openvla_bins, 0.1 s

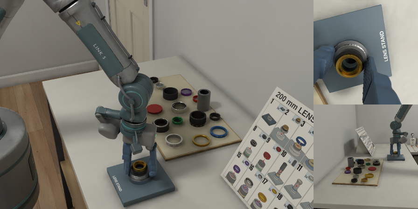R -75 178 1051, -10 83 54, -99 -15 5, 55. Base. Camera 757, 0 -85 -53

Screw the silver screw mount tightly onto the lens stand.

129 127 130 128 148 141 118 128 128 128
